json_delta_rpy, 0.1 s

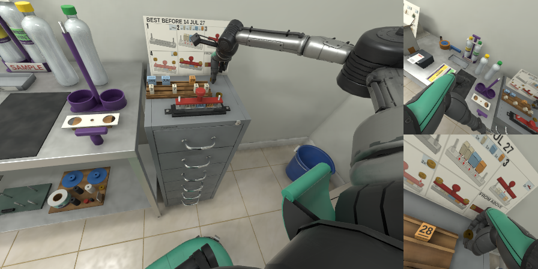R 641 -425 877, 0 0 -100, 87 -50 -1, 10, tips 15 29 124, 16 64 125, 6 43 73, -10 40 65, -21 39 59. L 491 172 1191, 11 -72 -68, -88 -38 27, 96, tips 15 12 123, 21 -106 124, 4 -106 125, -13 -107 122, -28 -104 102. Base. Head -31 40. Camera 159 -44 1223, 51 -39 -76, -50 -86 10

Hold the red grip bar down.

{"right": {"position": {"x": -0.4, "y": 0.1, "z": 5.7}, "grip": 0.00, "middle": {"middle_x": 0.1, "middle_y": 0.1, "middle_z": -1.3}}}
